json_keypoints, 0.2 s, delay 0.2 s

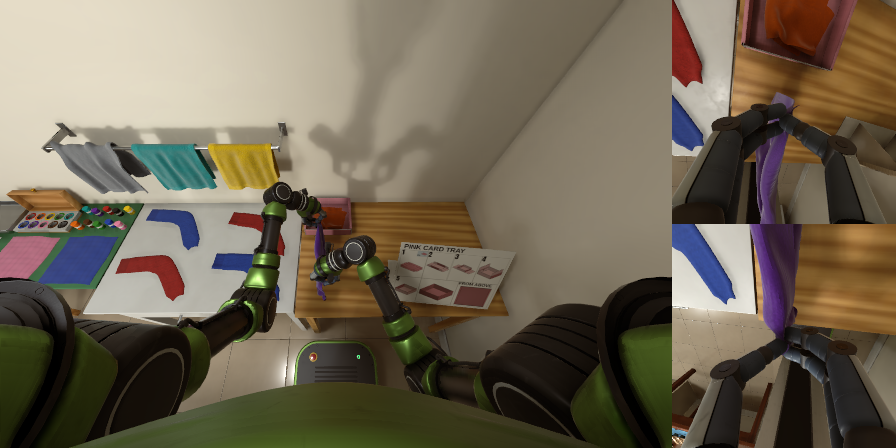R 359 42 256, -3 18 -98, 14 -97 -18, 0, tips 0 -5 141, 12 7 145, -12 6 144. L 602 79 256, 11 -17 -98, 15 -97 19, 0, tips 0 4 141, 12 -6 144, -12 -7 144. Base. Head 0 57. Camera 103 0 1020, 54 0 -84, 0 -100 0
{"right": {"points": [362.2, 21.2, 373.8, 357.5, 52.2, 257.5, 360.4, 32.7, 253.9], "thumb": [0.0, -4.8, 141.4], "index": [11.5, 7.4, 144.9], "middle": [-11.5, 5.8, 144.0]}, "left": {"points": [588.6, 100.0, 373.6, 603.6, 69.6, 258.0, 600.6, 89.0, 254.3], "thumb": [0.0, 3.6, 141.0], "index": [11.5, -6.0, 144.1], "middle": [-11.5, -6.6, 144.4]}, "base": [0.0, 0.0, 0.000], "head": [-0.001, 1.002]}

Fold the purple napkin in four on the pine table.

{"right": {"points": [361.8, 45.7, 394.0, 357.5, 81.5, 279.2, 359.6, 62.1, 274.8], "thumb": [0.0, 6.2, 135.4], "index": [11.5, -3.4, 139.9], "middle": [-11.5, -4.1, 139.5]}, "left": {"points": [588.6, 124.9, 393.4, 606.0, 90.8, 279.3, 603.8, 110.1, 274.9], "thumb": [0.0, -7.2, 135.1], "index": [11.5, 4.4, 139.2], "middle": [-11.5, 4.3, 139.3]}, "base": [0.1, 0.0, 0.000]}
